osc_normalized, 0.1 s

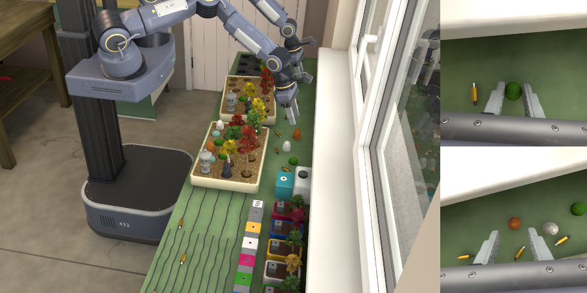R 680 -135 87, 34 -5 -94, -16 -99 0, 46. L 687 281 36, 34 -6 -94, -18 -98 0, 28. Base. Camera 676 -1444 917, -16 78 -60, 98 20 1

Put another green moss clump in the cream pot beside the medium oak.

[0.000, 0.000, 0.000, 0.000, 0.000, 0.000, 0.17, -0.119, 0.017, 0.053, -0.001, 0.007, -0.028, 0.51, 0.000, 0.000, 0.000]
